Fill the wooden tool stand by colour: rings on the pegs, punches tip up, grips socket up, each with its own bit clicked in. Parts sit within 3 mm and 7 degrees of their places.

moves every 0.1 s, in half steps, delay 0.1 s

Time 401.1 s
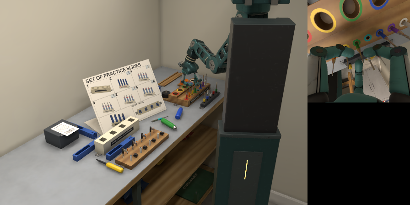C527 R554708705527596503596473508022t500481637i517510637m483510637e576652643

R488444470501488504500
R473466439502474509500
R454488411500464515500
R438498402501458519500
R430510400500456523500
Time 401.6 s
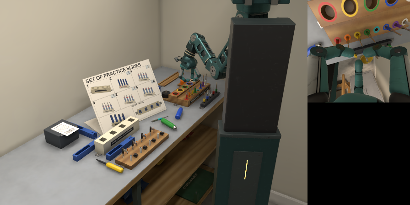C527 R547697693518598509594481527022t500481637i517510637m483510637e576657636

R427518403497458526500
R424524406494464528500
R424528408492468529500
R423532410488472530500
R425534413484476529500
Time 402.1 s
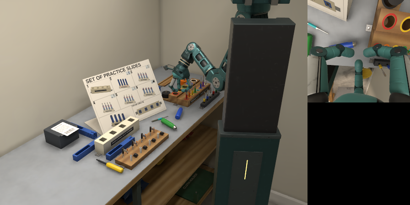C527 R527702668491599508582503557022t500481637i517510637m483510637e577665620

R424540415480480526500
R425546417477484525500
R428552424471490521500
R433554436469496516500
R447546458473502507500
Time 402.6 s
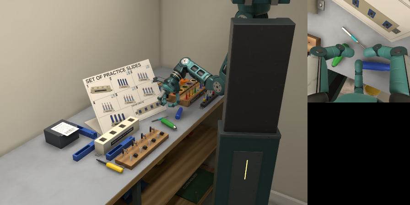C527 R507713646472595485570531564022t500481637i517510637m483510637e576667614

R466534480481504501500
R485518496490502499500
hold
hold
R502500501
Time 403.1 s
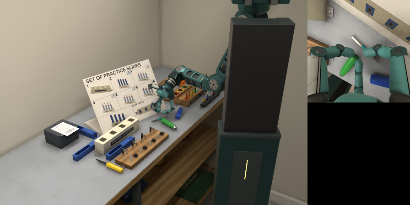C527 R501719642470592475570539559022t500481637i517510637m483510637e572665617

hold
R500504500500502500500
R499510502
R501512502
R502512501
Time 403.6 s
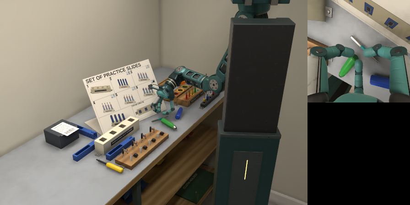C527 R501720642470592475571539559022t500481637i517510637m483510637e572665617

R500510500
R500512500
R500512500
R500512500
R500512500
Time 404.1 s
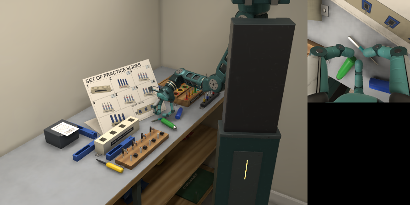C527 R501723642470592475571539559022t500481637i517510637m483510637e572665617

R500512500
R500512500
R500512500
R500512500
R500512500
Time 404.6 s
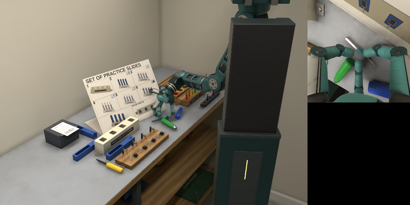C527 R501727642470592475571539559022t500481637i517510637m483510637e572664618

R500512500
R500512500
R500512500
R500510500
R502508501
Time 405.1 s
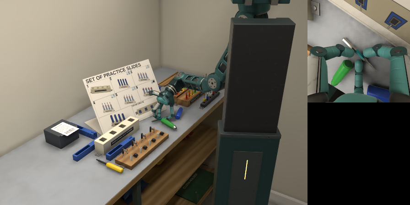C527 R501729642470592475571539559022t500481637i517510636m483510636e571664618

R500500500
hold
Rm499501501
hold
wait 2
Rt500505500i496498500m504498500
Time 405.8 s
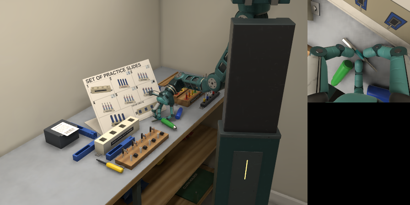C527 R501729642470592475571539559022t500481637i517510636m483510636e571664618

hold
Rt500505500i496498500m504498500
Rt500504500i496498500m504498500
Rt500504500i496498500m504498500
Rt500504500i496498500m504498500
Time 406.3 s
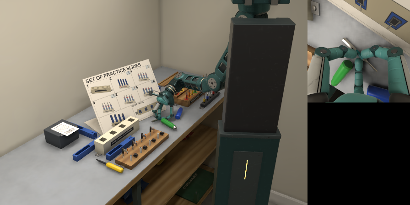C527 R501729642470592475571539559010t500487636i512507636m488507636e571664619

R502500501t500504500i500500499m500500499
Rt500504500i500500499m500500499
Rt500504500
Rt500504500
Rt500500499i497498498m503498498
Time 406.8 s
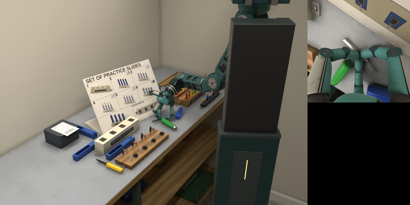C527 R501729642470592475571539559006t500493636i512507637m488507637e571664618

Rt500501498i494497496m505497496
Rt500502497i492495494m508495494
hold
Rm507496495
hold
Rt500501501
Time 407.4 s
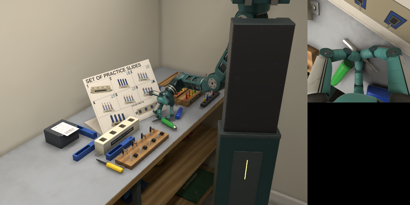C527 R501729642470592475571539559003t500495632i511506637m489506636e571664618

hold
hold
R500492500
R501482498
R501468498
R501456498
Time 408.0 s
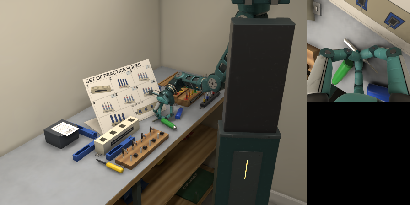C527 R501728642470592475571539559003t500495633i511506637m489506637e571664618

R500444500i493496495
R500442500
R500460500
hold
hold
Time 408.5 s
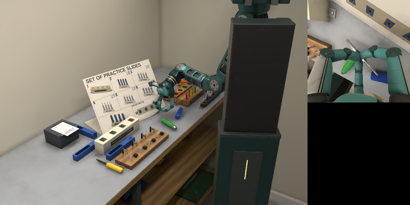C527 R501716642470592475571539559003t500495633i511506637m489506637e573665616

hold
Rt500492506i496498497m504498497
Rt500500504
Rt500503502
Rt500503502
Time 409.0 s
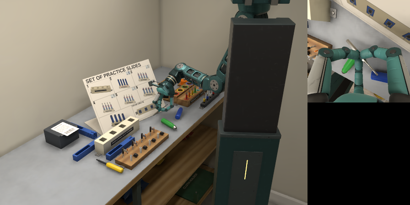C527 R501715642470592475571539559005t500492636i511506637m489506637e573665616

Rt500503502
hold
Rt500501503m503498498
hold
hold
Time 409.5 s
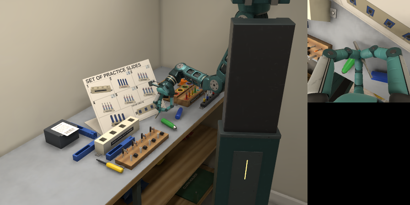C527 R501716642470592475571539559004t500495641i511506637m489506637e573665616

R500482500t500507493i497498498
R500468500t500510489i493496495m507496495
R500474500t500511489i490494493m510494493
Rt500509492
Rt500508493
